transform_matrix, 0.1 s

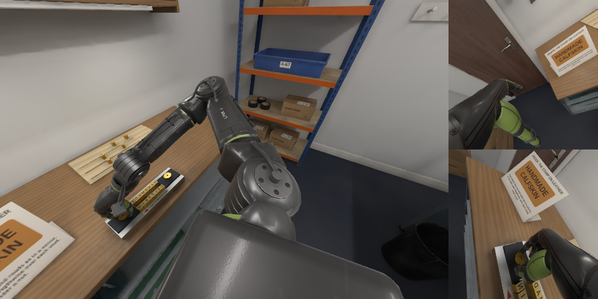R 439 -169 48, -1 0 -100, 83 55 -1, 14, tips 15 26 124, 15 67 126, 6 43 74, -10 41 66, -22 39 59. L 350 352 344, 0 0 -100, -100 0 0, 96, tips 15 12 123, 21 -106 124, 4 -106 125, -13 -107 122, -28 -104 102. Base. Head -70 42. Camera 50 -78 537, 25 -70 -67, -94 -34 0
right matrix: -0.554 0.833 -0.006 0.439 0.833 0.554 -0.003 -0.169 0.001 -0.006 -1.000 0.048; gripper: 0.014; thumb: 0.015 0.026 0.124; index: 0.015 0.067 0.126; middle: 0.006 0.043 0.074; ring: -0.010 0.041 0.066; little: -0.022 0.039 0.059
left matrix: 0.000 -1.000 -0.002 0.350 -1.000 0.000 -0.002 0.352 0.002 0.002 -1.000 0.344; gripper: 0.096; thumb: 0.015 0.012 0.123; index: 0.021 -0.106 0.124; middle: 0.004 -0.106 0.125; ring: -0.013 -0.107 0.122; little: -0.028 -0.104 0.102
base: 0.000 0.000 0.000
head: -1.222 0.738

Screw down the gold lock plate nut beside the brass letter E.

right matrix: -0.456 0.890 -0.007 0.438 0.890 0.456 -0.003 -0.169 0.001 -0.007 -1.000 0.047; gripper: 0.000; thumb: 0.015 0.027 0.124; index: 0.015 0.064 0.125; ring: -0.010 0.041 0.065; little: -0.021 0.039 0.059
left matrix: 0.000 -1.000 -0.003 0.350 -1.000 0.000 -0.002 0.352 0.002 0.003 -1.000 0.344
